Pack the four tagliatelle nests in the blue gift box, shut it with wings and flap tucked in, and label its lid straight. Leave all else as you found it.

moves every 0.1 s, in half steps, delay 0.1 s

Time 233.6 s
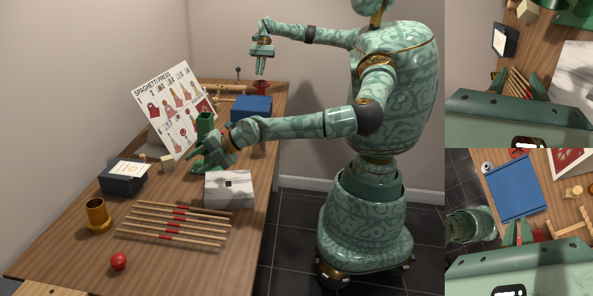C530 R537612622483588456407500537004e607581681 L470630460419557513556582491046e584583437

R502498499500500500497 B501501499
R500498500 B504507495
B509515489
B514524483
B518530480
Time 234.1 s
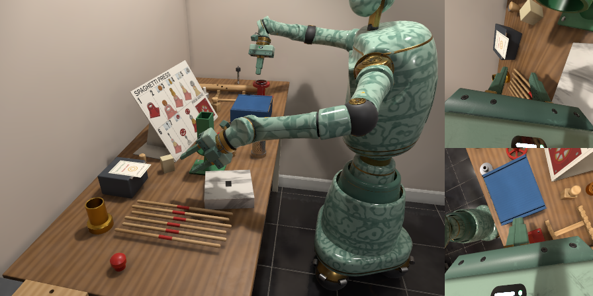C530 R536612622482588457408500539000e606581679 L466629461419557514556582490046e580583436

B520532477
B520531478
B517527480
B513521485
B507512492
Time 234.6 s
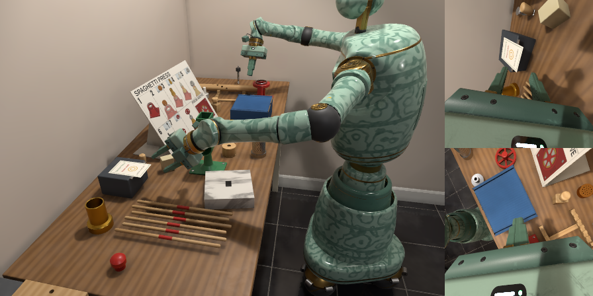C530 R526612619479588458411500546000e601581672 L444630464420557520555582486046e556583431

hold
hold
hold
hold
hold
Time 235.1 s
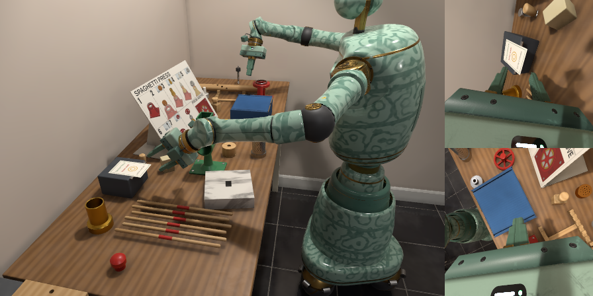C530 R525612619478588459412500547000e600581670 L441630465421557521555582485046e552583430

hold
hold
L479514509
L460528517500502500500
L457534520
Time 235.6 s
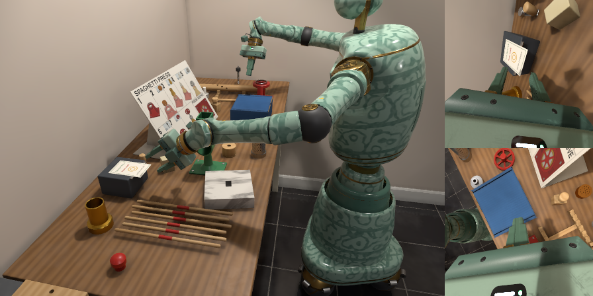C530 R525612619478588459412500547000e600581670 L438632467421557522555582485046e550584431

L464526516
L469522512500500500500
L471518508500500500460
L481506505500500500460
L493492501500500500468
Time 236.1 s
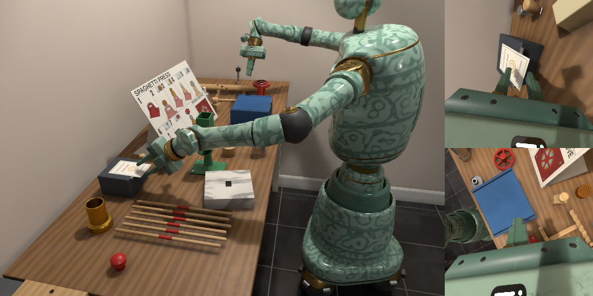C530 R525612619478588459412500547000e600581670 L429638470421557522555582484032e541589440

L500484500
L500488500
hold
L500492500
L494460502
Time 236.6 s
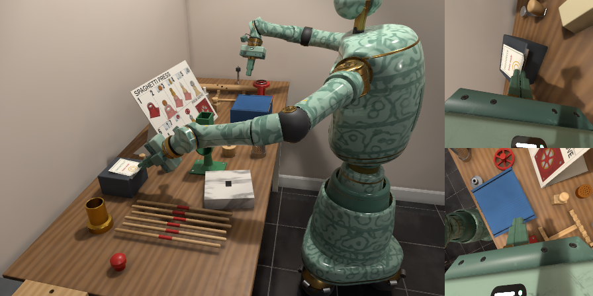C530 R525612619478588459412500547000e600581670 L428636470421557522555582484000e540589440

L488424504
L491406505
L501398504
L519398508
L537398511
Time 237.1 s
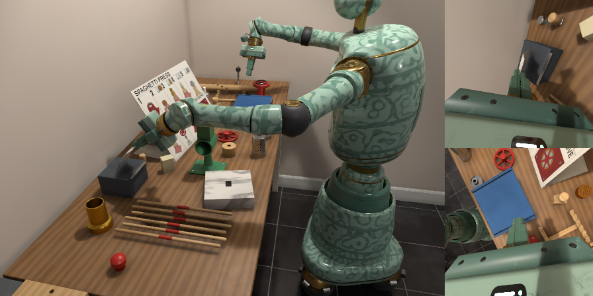C530 R525612619478588459412500547000e600581670 L426615471421557522555582484000e539584440

L551400515
L558404520
L560406523
L561410528
L566418537
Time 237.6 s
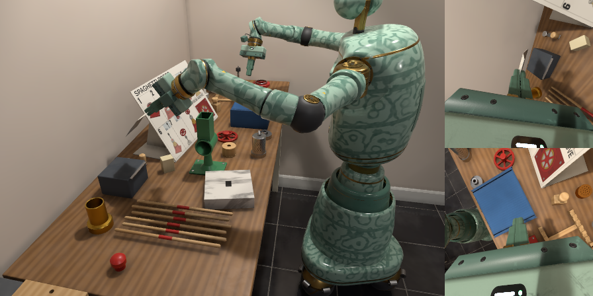C530 R525612619478588459412500547000e600581670 L440589476421557522555582484000e546578434

L570432551
L573452567
L573470580e496488501
L571484587e488486507
L570494590
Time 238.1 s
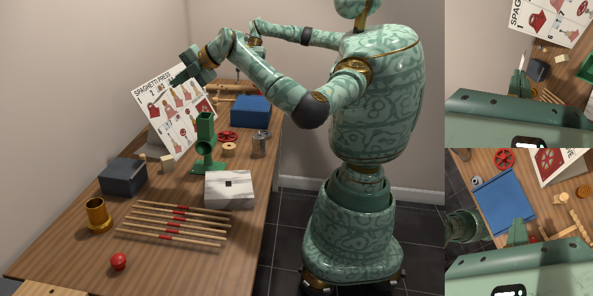C530 R525612619478588459412500547000e600581670 L457576490421557522555582484000e548575433

L569504594
L567510595
L564516595
L564522595
L561528594
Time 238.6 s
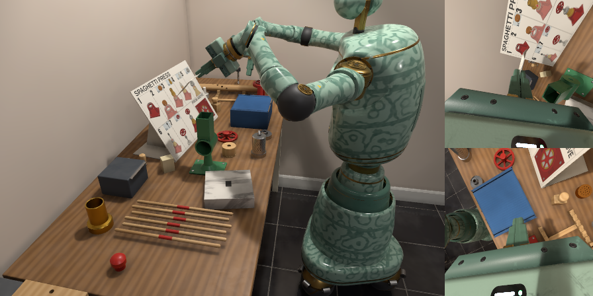C530 R525612619478588459412500547000e600581670 L477577517421557522555582484000e541573439

L560530593e452480562
L557534593
L556534591
L556536591
L556536591
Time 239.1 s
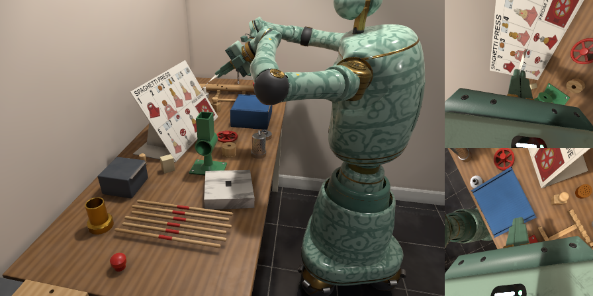C530 R525612619478588459412500547000e600582670 L492586542421557522555582484000e528569456

L559536591
L560536590
L564536588
L564536585
L567536582500498500500
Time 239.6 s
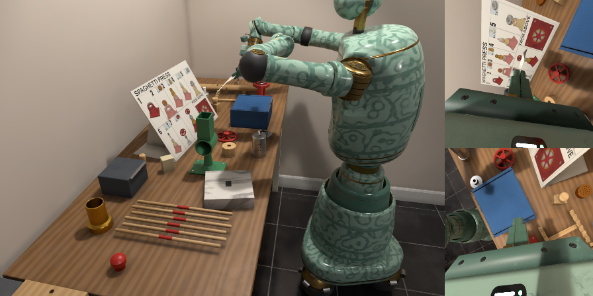C530 R525612619478588459412500547000e600582670 L508597566421557522555582484000e519563486

L571536581
L574536579502498499500
L575534576e536486617
L571534571e542494608
L563530562500500500500e539504592
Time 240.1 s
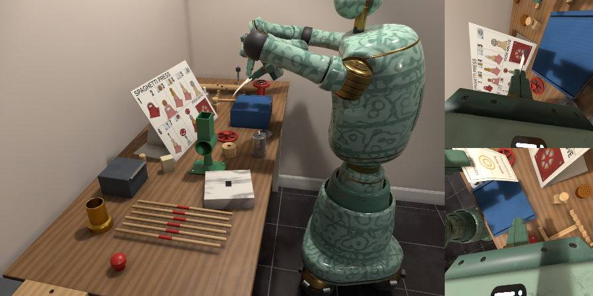C530 R525612619478588459412500547000e600581670 L526606587420557520555582486000e524556519

L544522541
L522508521
L508500506502500499500
hold
hold
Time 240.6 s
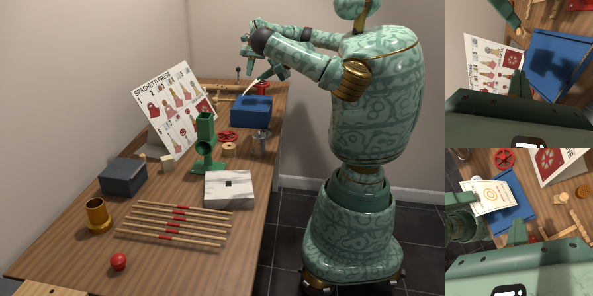C530 R525612619478588459412500547000e600582670 L534610595420557520556582486000e531556534

hold
R486522483 L498526501
R476542468 L497552505
R480536475500498500500 L495554504
L501540502
